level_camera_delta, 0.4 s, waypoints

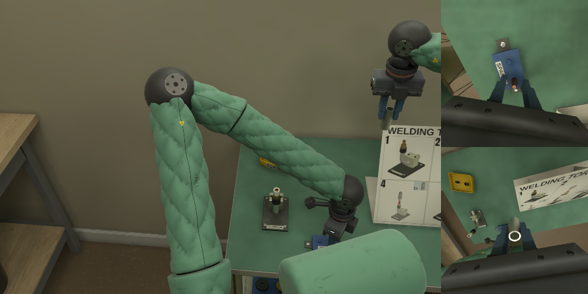R 390 675 822, 0 100 0, 99 0 -13, 24. L 266 1007 672, -1 100 0, 56 0 83, 32. Camera 1038, -4 68 73, 100 6 0

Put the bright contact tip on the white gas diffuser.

R500500500500500500476 L500500500500500500468
